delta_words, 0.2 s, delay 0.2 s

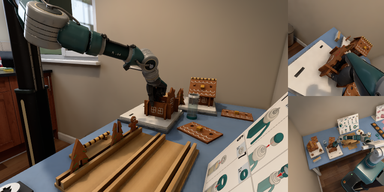R 48 217 705, 2 100 0, 45 -1 89, 8, tips 15 34 124, 23 58 125, 8 58 125, -10 43 56, -22 42 51. Base. Camera 308, 0 25 97, 100 -2 0

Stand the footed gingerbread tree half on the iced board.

R right 1 open 11t500494500i500507500m499506500r500498508l500498505 B500500500
